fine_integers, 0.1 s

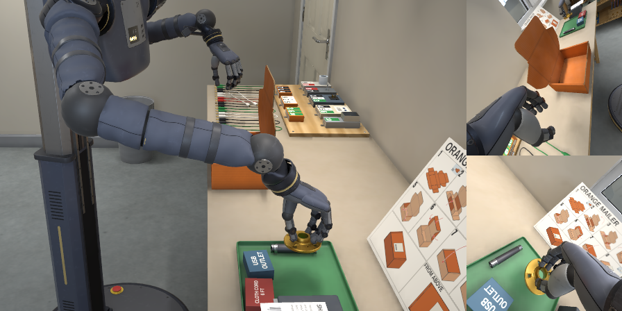R 607 -362 952, 0 0 -100, 83 55 0, 22, tips 15 28 124, 22 64 125, 3 65 126, -12 58 121, -28 60 110. L 272 375 1037, 0 1 -100, -85 53 0, 38, tips 15 -20 124, 21 -74 125, 4 -74 125, -13 -74 122, -27 -76 109. Base. Camera 642 -1271 1505, -18 90 -40, 98 21 3
60722,-36227,95169,-14837,-27689,-23,2180,1461,2769,12439,2195,6378,12526,349,6520,12557,-1226,5773,12112,-2786,6038,10961,27191,37528,103733,-15144,27457,79,3819,1525,-2043,12416,2065,-7369,12504,426,-7355,12509,-1254,-7394,12177,-2694,-7618,10935,0,0,0

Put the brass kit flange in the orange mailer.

59779,-34713,97403,-13500,-28360,-22,710,1604,4962,11741,2008,5171,12134,457,5678,12237,-1227,5767,12114,-2785,6108,10963,27225,37528,103707,-15148,27459,79,3784,1524,-2093,12422,2070,-7426,12501,423,-7374,12508,-1259,-7413,12138,-2702,-7661,10937,-16,0,-3
